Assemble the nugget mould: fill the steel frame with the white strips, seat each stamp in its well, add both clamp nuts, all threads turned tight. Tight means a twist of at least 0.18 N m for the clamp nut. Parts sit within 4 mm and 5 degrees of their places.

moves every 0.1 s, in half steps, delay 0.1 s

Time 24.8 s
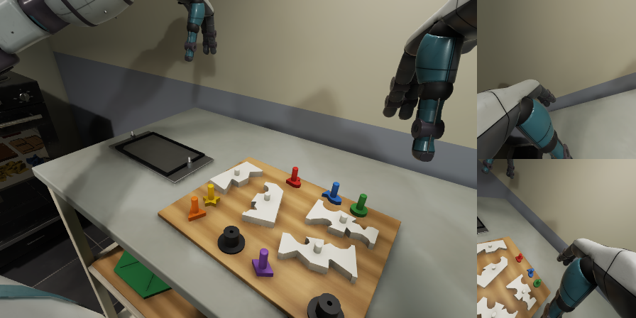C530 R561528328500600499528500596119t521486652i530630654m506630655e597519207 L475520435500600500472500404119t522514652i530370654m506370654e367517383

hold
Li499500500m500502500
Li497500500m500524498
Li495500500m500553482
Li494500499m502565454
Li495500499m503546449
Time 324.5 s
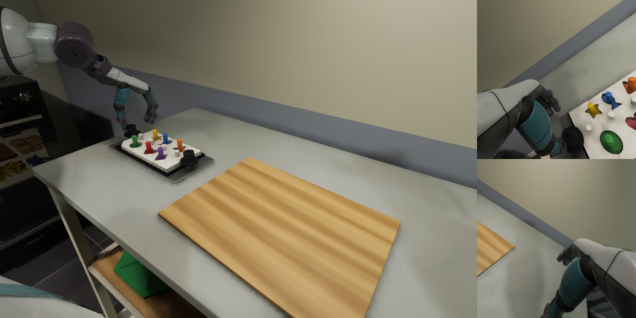C530 R598527272500600500559500581119t521486652i530630654m506630655e584566186 L426571433500600499441500420059t515485653i534406654m509405654e309508359

L541500490t506490500
L531500473t510493500
L518502462t511500500
L498502458t509505501
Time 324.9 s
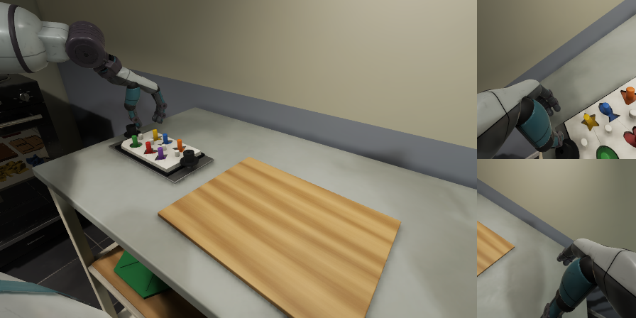C530 R598528272500600500559500580119t521486652i530630654m506630655e584566186 L432571430500600500440499420042t521468652i534406654m509405654e312507361

L480502464t505509501
L465502472t501509501
L454502481t498508501e461502470
L459502488t495506501e465502472
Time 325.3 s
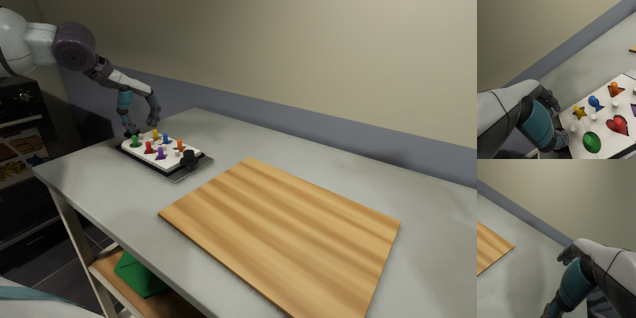C530 R598528272500600500559500581119t521486652i530630654m506630655e584566186 L426571424500600500441500419052t527478653i534406654m509405654e305509356

Lt495502500
Lt496499500
hold
L500500500
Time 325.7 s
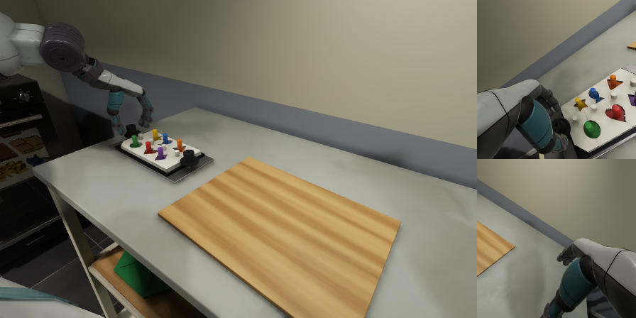C530 R598528272500600500559500580119t521486652i530630654m506630655e584566187 L424571423500600500441500419053t522479653i534406654m509405654e303509355

L499498512
L499498532
L504500545
L509502545
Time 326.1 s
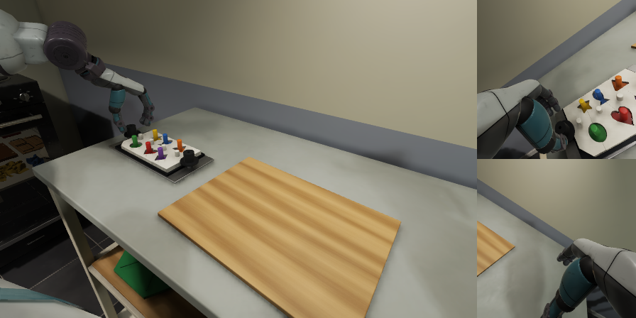C530 R598528272500600500559500581119t521486652i530630654m506630655e584566186 L424571428500600500441500419057t521484654i534406654m509405654e305509356

L520500538t500494499
L534500526t502491499e530490521
L539500508t504490499
L541498490t507491500
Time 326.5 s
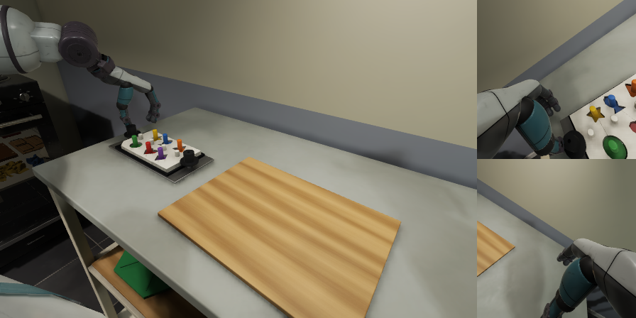C530 R598527272500600500559500581119t521486652i530630654m506630655e584566186 L428571434500600499440499420051t515478652i534406654m509405654e311508360

L531502473t509496500
L516502461t508501501
L496502461t505504501
L479500468t502505501
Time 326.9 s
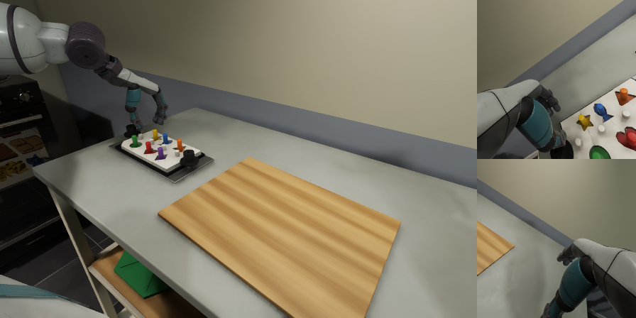C530 R598528272500600500559500580119t521486652i530630654m506630655e584566186 L432571427500600500441500420046t525473653i534406654m509405654e311508361

L468500479t499505501e468500477
L463500492t496506501e470500477
L465500509t494505500e480502484
L471502525t492503500
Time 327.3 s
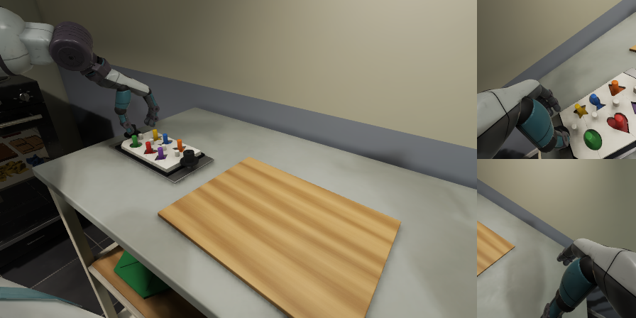C530 R598528272500600500559500580119t521486652i530630654m506630655e584566186 L426571425500600500441500419054t528480654i534406654m509405654e305508356

L486502537t492500499
L502502540t492496499
L520500536t495493499
L534500526t499491500
